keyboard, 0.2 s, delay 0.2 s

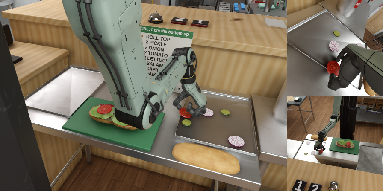R 204 590 787, -31 95 10, 90 32 -28, 32, tips 21 21 135, 21 91 136, 8 53 88, -13 49 79. Base. Camera 609, 2 54 84, 100 -4 0

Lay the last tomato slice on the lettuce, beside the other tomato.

> a11 f1 w3 k1 l2 z6 thumb 2 -1 1
